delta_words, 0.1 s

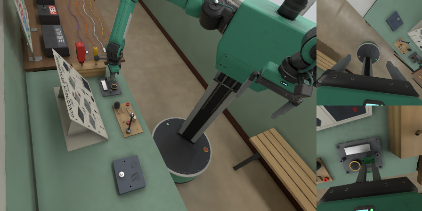R -94 807 835, -1 100 1, -40 -1 91, 17. L 396 331 341, 0 100 0, -85 0 52, 110. Base. Camera 866, 19 76 63, 97 -25 0

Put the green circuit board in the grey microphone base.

R down 3 close 17 L right 0 B500500500
